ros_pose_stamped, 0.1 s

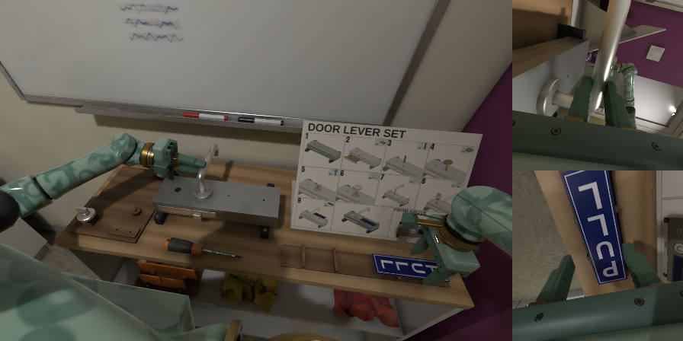R 403 -552 56, 0 -1 -100, 100 0 0, 63. L 551 13 140, 0 -98 -17, -1 -17 98, 18. Base. Camera 105 -202 584, 72 10 -69, 15 -99 1
right_pose: {position: {x: 0.4027, y: -0.5520, z: 0.0562}, orientation: {x: 0.707, y: 0.707, z: -0.002, w: 0.004}}
right_gripper: {position: 0.0628}
left_pose: {position: {x: 0.5510, y: 0.0132, z: 0.1399}, orientation: {x: 0.766, y: -0.003, z: 0.005, w: 0.642}}
left_gripper: {position: 0.0179}
base: {forward: 0.0000, left: 0.0000, turn_left: 0.000}

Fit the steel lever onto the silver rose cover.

right_pose: {position: {x: 0.4027, y: -0.5521, z: 0.0563}, orientation: {x: 0.707, y: 0.707, z: -0.002, w: 0.004}}
left_pose: {position: {x: 0.5494, y: 0.0123, z: 0.1286}, orientation: {x: 0.770, y: -0.013, z: 0.017, w: 0.637}}
left_gripper: {position: 0.0002}
